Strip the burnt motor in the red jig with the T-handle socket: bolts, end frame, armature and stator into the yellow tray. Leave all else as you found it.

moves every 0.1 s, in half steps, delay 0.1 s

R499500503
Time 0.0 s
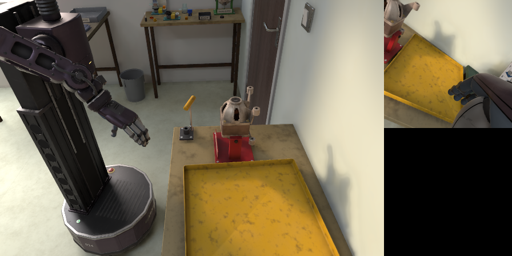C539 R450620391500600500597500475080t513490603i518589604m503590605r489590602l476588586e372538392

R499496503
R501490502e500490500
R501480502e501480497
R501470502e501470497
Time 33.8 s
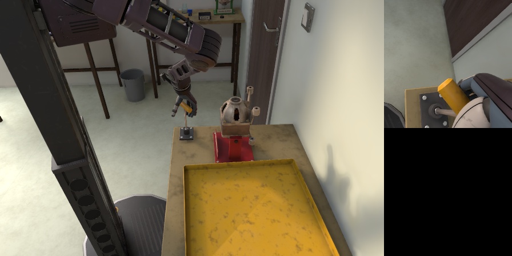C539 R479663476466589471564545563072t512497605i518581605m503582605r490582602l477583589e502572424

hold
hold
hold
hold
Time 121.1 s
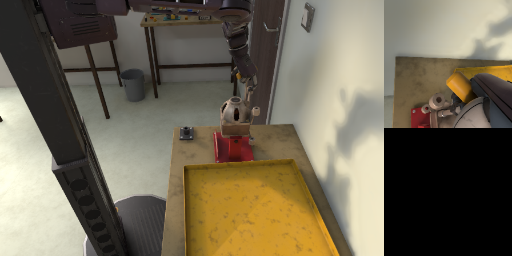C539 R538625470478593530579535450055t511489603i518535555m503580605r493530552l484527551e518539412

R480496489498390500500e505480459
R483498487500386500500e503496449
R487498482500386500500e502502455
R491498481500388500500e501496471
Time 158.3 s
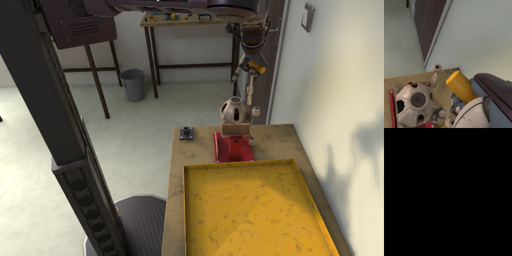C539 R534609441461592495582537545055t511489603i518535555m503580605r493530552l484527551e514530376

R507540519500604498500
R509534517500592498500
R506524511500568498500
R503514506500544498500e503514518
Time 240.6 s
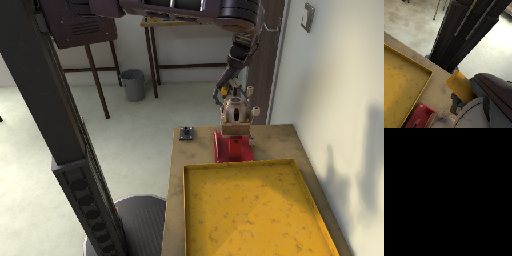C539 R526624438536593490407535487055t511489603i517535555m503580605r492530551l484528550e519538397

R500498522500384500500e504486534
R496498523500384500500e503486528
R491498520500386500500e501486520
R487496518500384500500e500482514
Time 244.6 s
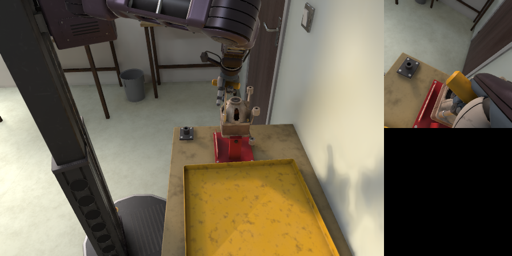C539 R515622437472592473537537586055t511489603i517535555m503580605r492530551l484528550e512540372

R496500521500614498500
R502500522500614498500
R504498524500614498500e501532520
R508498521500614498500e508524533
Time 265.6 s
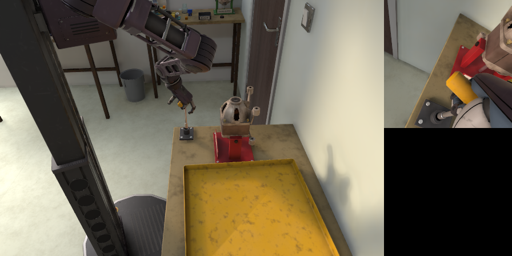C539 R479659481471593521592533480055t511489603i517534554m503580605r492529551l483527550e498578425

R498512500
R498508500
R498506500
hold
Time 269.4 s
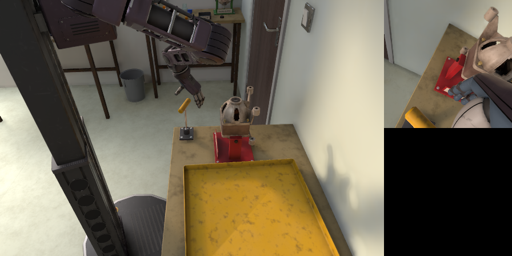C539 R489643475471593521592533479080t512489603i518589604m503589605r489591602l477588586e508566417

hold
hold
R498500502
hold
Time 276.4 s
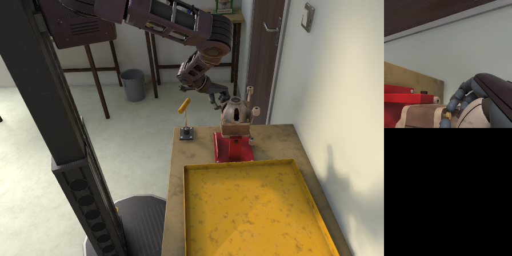C539 R521649463538584462571500570004t515528589i516551589m505536559r492533553l482533548e509564419

R501498504t500505499i500497500r500500498l500500498
R498494502500498500500t500504499i500497499m500500497r500500498e500506486
R498486500500494500500t500502500i500498500r500500498l500500498e503500481
R498474500500494500500t500500501i500500501r500501498l500501498
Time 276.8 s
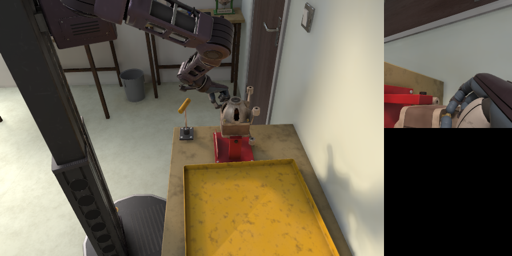C539 R521648463538584462570500571000t515531589i516549590m506537555r492533550l482533546e509565417

R498462502500492500500t500500501m500501499l500501499
R498450502500492500500t500501500i500499500m500501500l500501500
R498442502500494500500m500500501r499501500
R498442500500494500500t500502499e520452497
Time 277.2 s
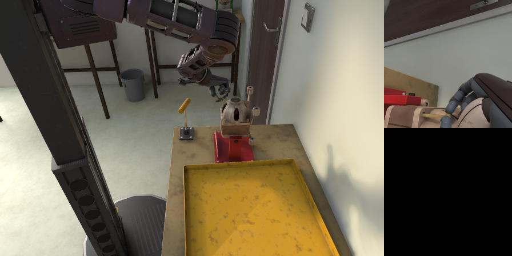C539 R522638463540584465566500575000t515531590i515549590m506537555r492534549l482534545e513558413

R498450500498494498500r500501501e518446509
R498460502498496498500e514454508
R498476502i500498500e507474505
R498490500
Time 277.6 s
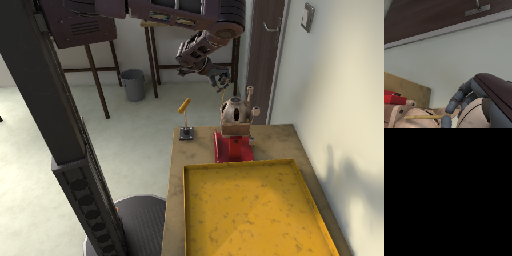C539 R522629463542584465564500577000t515532589i515549591m506537556r492535550l482534545e516549414

hold
Rt500502500
hold
R494500499502500502500
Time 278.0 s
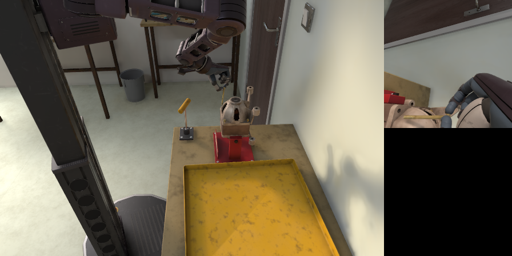C539 R522629463542584465564500577000t515532590i515549591m506537556r492535550l482534545e516549415

R488504492505498505500i500498499
R478508479508498511500t500502499
R467514461515498518500
R455520449521496525500i500497499e496522403
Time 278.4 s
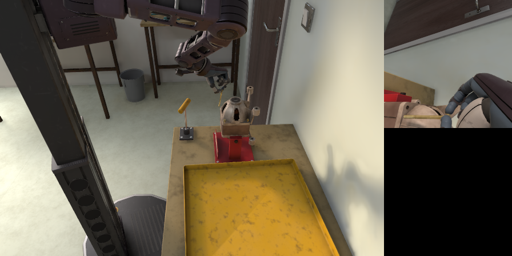C539 R517631459535589472563500578000t515532590i515548591m506537556r492535550l482534545e516550407

R447524440524494530500e482536369
R444526435524494532500t500502499e465542356
R446526432524496532500t500503499r500500499e454532362
R450528435523498528500i501496498m500501499e447522379
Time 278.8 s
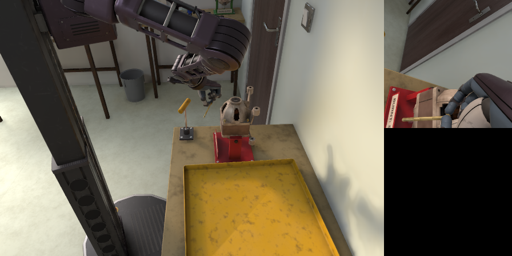C539 R506637445514598489560500580000t515532590i515548591m506537556r492535550l482534545e510558379

R458536434521504525500i501497498r500500498l500501499
R469546428518512519500t500502499r500500499
R483556424513518514500
R493564422508524509500m500499501r500500501l500499501
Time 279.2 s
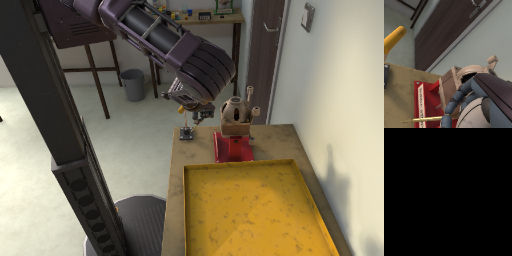C539 R499646431499600502566499575000t515533590i516548591m506538555r492535548l482535544e499561361

R499570421505528507500t500501500
R501570423505530505500e461524472
R502570427505528503500e464524482
R503568437502524502500e468530491
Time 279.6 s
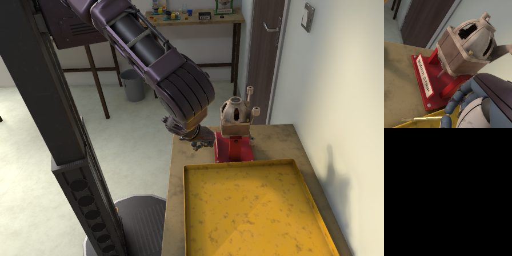C539 R499662414496600506580500560000t515532590i516548591m506537556r492535549l482534545e490566354

R502570451502518502500e472536503
R504570467502512502500t501503499e478540514
R506566477i500496498e481540521
R509558482t501504498m500501499r500500499l501501499e483538521
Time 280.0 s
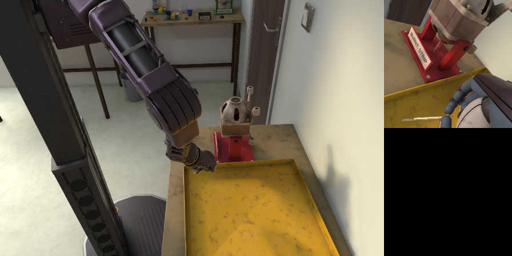C539 R500677405495600508585500552000t515532590i516548591m506537556r492535549l482534545e485574357

R511548484t501505498i501495497m500501498r500501498e485532519
R511540484e487526517
R509534484t500504498m500500498l500501499e489524516
R506530489t499501500i500497498m500500499
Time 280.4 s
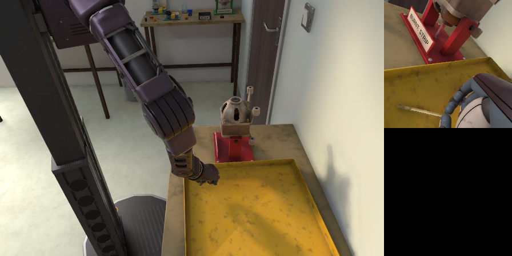C539 R502686401495600508585500552000t516533590i516548591m506538554r492536548l482535544e482581361

R505526493m500500501
R504520497r500499501l500499501
R502514498m500500502
R502508500r500499502l500499502
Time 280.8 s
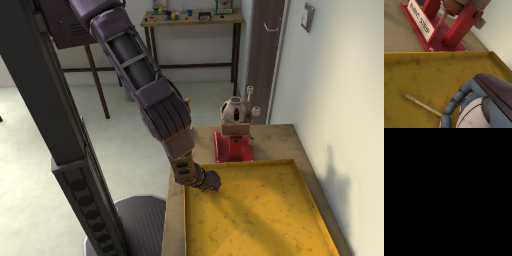C539 R503691400495600508585500552000t515533590i515548591m506538555r492535548l482535544e480584364

hold
hold
hold
hold
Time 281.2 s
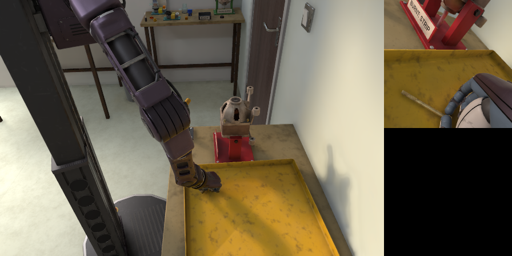C539 R503691400495600508585500552000t515533590i515548591m506538555r492535550l482534545e480585364

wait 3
Ri500498499
Rt500501500i500499500
Rt500498500i500502500
Rt500495500i499504500
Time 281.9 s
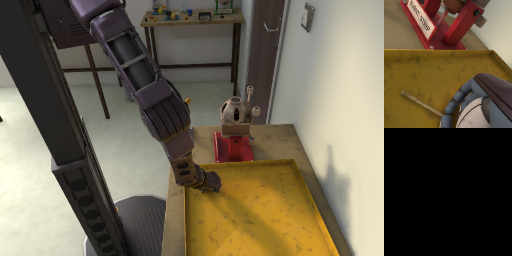C539 R503691400495600508585500552000t515532590i515548591m506538555r492535550l482534545e480585364

Rt500492501i499506500m500500501r500500501l500500501
R500500502t500494500m500499504r500500502l500499502
Rm500500505r500500503l500499503
Rm500500505l501499502
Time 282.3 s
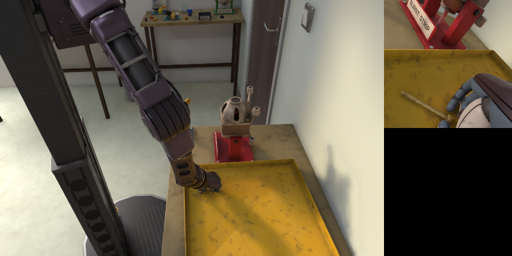C539 R503691400495600508585500552007t515525590i515554591m506537559r492535552l482533547e480585364

Rm500500503l501499502
Rr500500502l500500501
Rm500500501l500500501
Rl500500501
Rr500499501
R500492500500502500500
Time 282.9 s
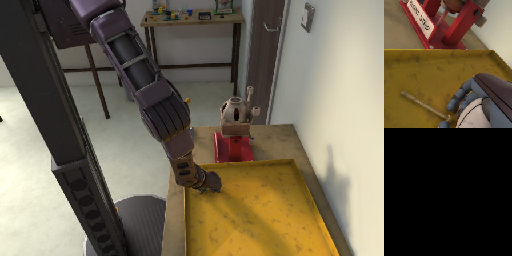C539 R503691400495600508585500552008t515525590i515554592m506537562r492535555l482533550e480585364

R500480500502506502500
R500464502507514503500
R499442506511524506500
R498424514517536507500e511452456
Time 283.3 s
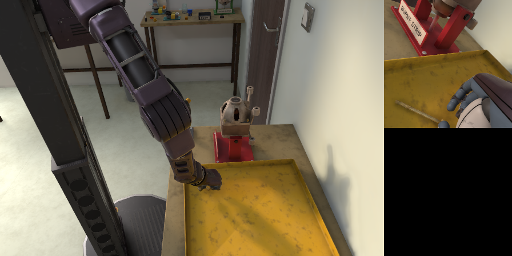C539 R503684400494599513590500543008t515525590i515554592m506537562r492534555l482533550e481579358

R499414527524548508500e507454460
R497412541530556507500e499464468
R495414556533562504500e492482479
R495418564536566500500e488500490
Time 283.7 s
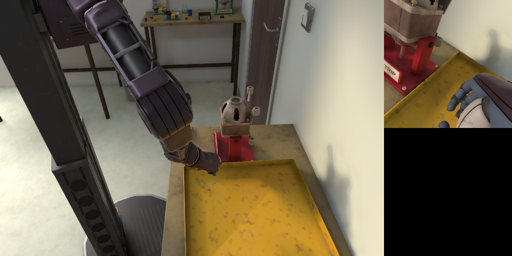C539 R503665408499594535600500505008t515525590i515554592m506537562r492534555l482533550e481572351

R497420565536568496500e486516502
R504424568535564492500e482532513
R517434572531558491500e472550525
R531450572525550490500e464562537
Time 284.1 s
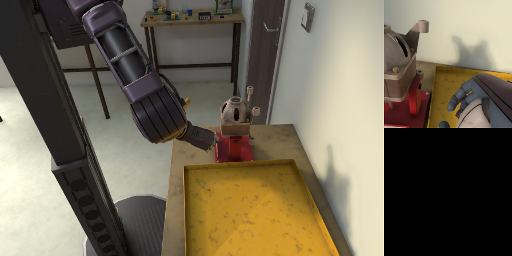C539 R505649423523583552591500459008t515525590i515554592m506537562r492534555l482533550e477578354

R544466569518540489500e461566547
R552482564514530489500e465562555
R548500555509520494500e469554554
R538512544506512497500e472544548
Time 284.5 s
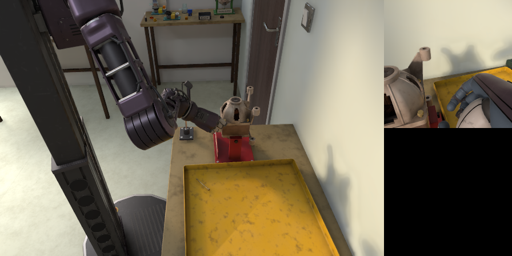C539 R516644436540575553580501439008t515525590i515554592m506537562r492534555l482533550e470591365

R525520530e474532539
R516520522e478522528
R509518515500500498500e483516521
R506512511e488512514
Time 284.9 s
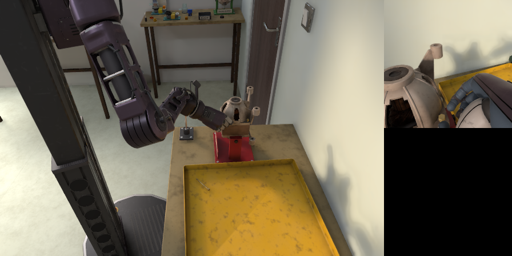C539 R520648441541574553578501438008t515525590i515554592m506537562r492534555l482533550e465596371

R503508508e490508510
Re490506504
hold
Ri500500501
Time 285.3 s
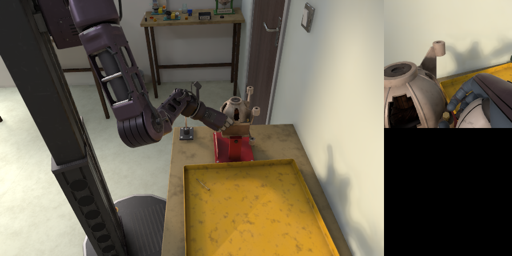C539 R521649441542574553578500438008t515525590i515554591m506537562r492534555l482533550e464597373

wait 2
Rt500504500i501495500
hold
Rt500504500i500495500
Ri500496500
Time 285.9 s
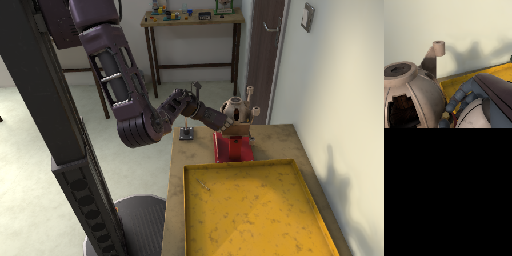C539 R521649441542574553578500438003t515528590i516550591m506537562r492534555l482533550e464597373

Ri500496500
Rt499502500i500495500
Rt500501500i500501500
Rt500501499i500498499
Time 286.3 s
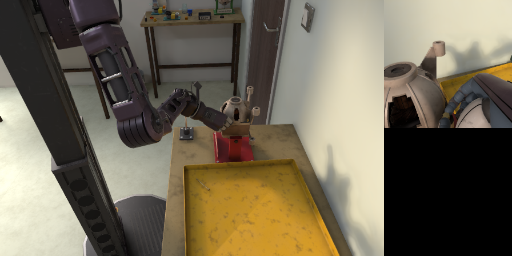C539 R521649441542574553578500438000t515529591i515547592m506537562r492534555l482533550e464597372

Rt500504497i501496497m500500498r500500498l500501498
Rt500505497i501493497m500500497l501500498
Ri501494497r500500497l501500498
Rt501505498i501494497m500500497l501500498
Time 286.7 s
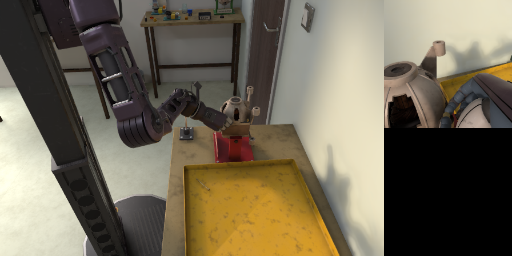C539 R521649441542574553578500438000t515530589i516547591m506537560r492534553l482533548e464597373

Rr500500498
Rm500500497r499500498l500500498e490502502
Rr499500498l500500498
R498496502500498500500e487502498
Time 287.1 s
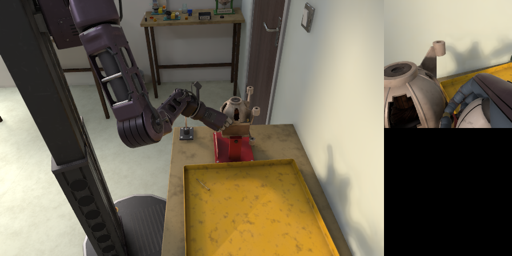C539 R521649441542574553578500438000t515531589i516547591m506537557r492534551l483533546e463598373

R498486502500494500500m500500498r500501498l500500498e490500492
R498474502500492500500
R500462500500494500500t500504499i501495498m500500498r500501498l500501499
R502450502500494500500t500502500i500497499m500501498
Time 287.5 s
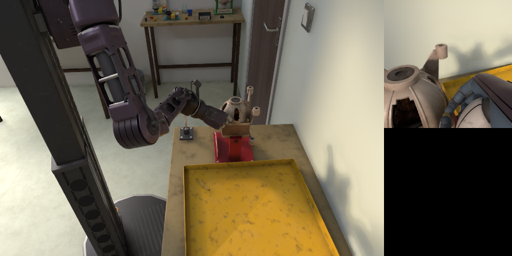C539 R521646442539574554581501441000t515531589i516547591m506537555r492535549l482533544e462597370

R500442502500494500500t500501500m499500500r500501500
R500442502500492500500m500500501l500501501e518482477
R500450502m500499502r500500501l500500501e519482480
R500462502500496498500r500500501
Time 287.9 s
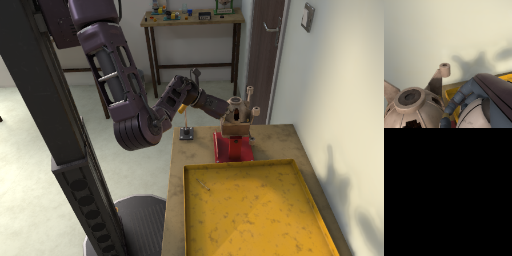C539 R521634441537574556583501445000t515529590i516547591m505537554r492535549l482534544e465593366

R498476502
R498490502500498500500
hold
hold
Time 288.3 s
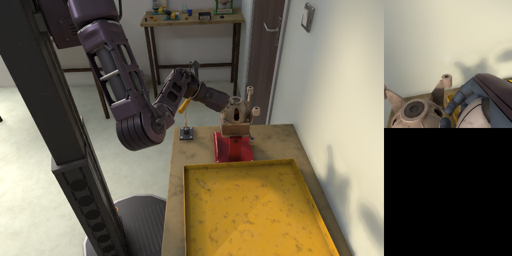C539 R521629442536574557584500446000t515529590i516547591m506537555r492535549l482534544e466592365

R497502492494490503500
R489504482489474506500
R480506465481452507500
R471510450471434509500
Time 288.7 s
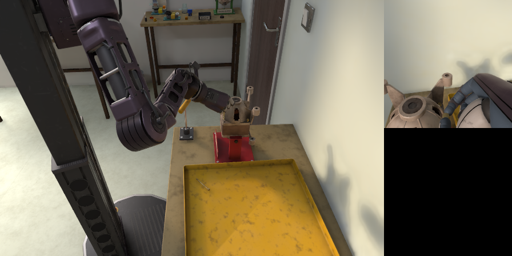C539 R519630439526578557591500458000t515529590i516547591m506537555r492535549l482534544e469586357

R467516439461424507500t501503498e544398423
R467524437456420504500t501504498e541402442
R472540442451430498500t501505498i501496498m500501499r500500499
R479558447448444493500i501495497r500501498l500501499
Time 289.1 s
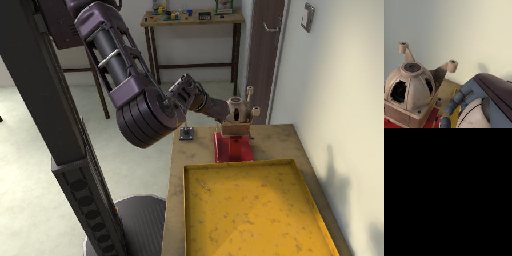C539 R511635425497593537599499511000t515530590i516547591m506537555r492535549l482534544e476568345

R486578452445458487500i501496498m500501498
R493590457444468481500t501503499m500500499
R495596460446474479500t501502499i501497499
R496596464450476478500t501503499m500500501e493554540
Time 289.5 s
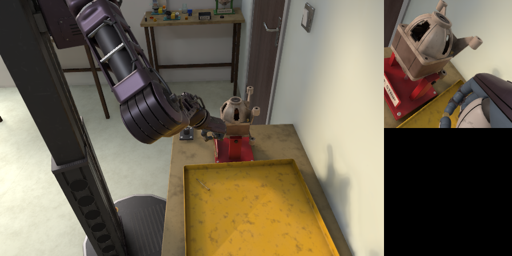C539 R509653413502600497591499541000t515530590i516547591m506538553r492536548l481535543e476574350

R496590474460482480500t500504498i500495497e489552542
R495584485473488484500t500505498i500495497m500500499e485552543
R492576499484494491500i501494497e483546543
R490568510t501506497
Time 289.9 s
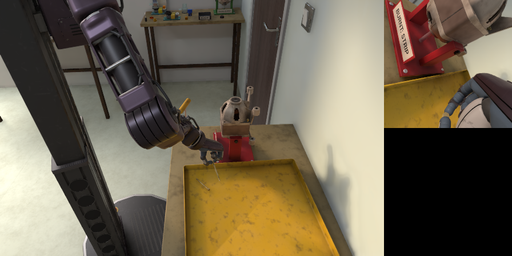C539 R508672407516595473586500551000t515530590i516546591m506538553r492536548l481535543e473585359

R489554518i501494497l500500499
R488546522500500500500
R488540522t501505498r500500499
R489534518t500503499i500497498
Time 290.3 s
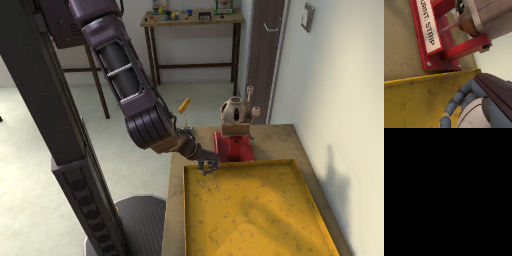C539 R506684411517594471585500552000t515530590i516546591m506537553r492536547l481535543e470592368

R492528514t500502500i500497499m500500501r500499501l501500501
R495522509m500500502r500499502l501499502
R497516507m500500503
R499510504t500503499
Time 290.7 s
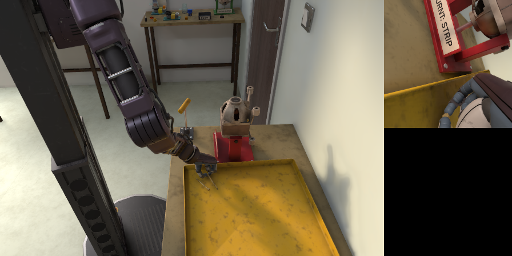C539 R505690413517594471586500552000t515530590i515546592m506537554r492535548l482534544e468596372

hold
R500502502
hold
hold
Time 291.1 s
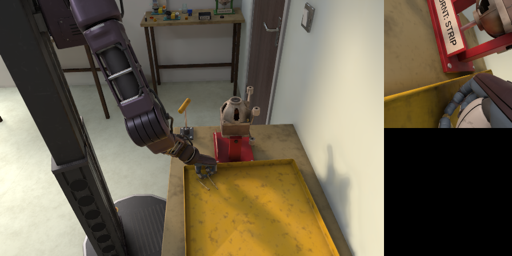C539 R505691413517594471586500552000t515530590i515546592m506537556r492535549l482534544e468596373

hold
Rt500502499i500498499
Rt500501500i500499500
Rt500498500i500502500
Rt500496500i499504500
Rt500493500i499508499m500500501r500500501l500500501
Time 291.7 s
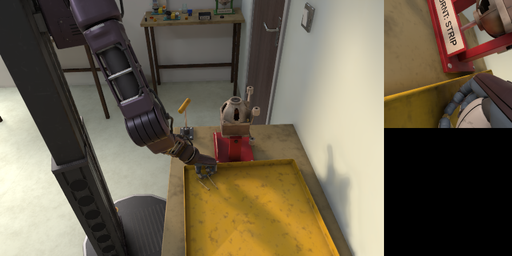C539 R505691413517594471586500552002t515528591i515548592m506537556r492535549l482534544e468596373

Rt499496500m500500502r500500503l500499502
Rt500499500m500500504l501498503
Rt500501500i500501500m500500504r500500503
R498494502m500499504l500500501
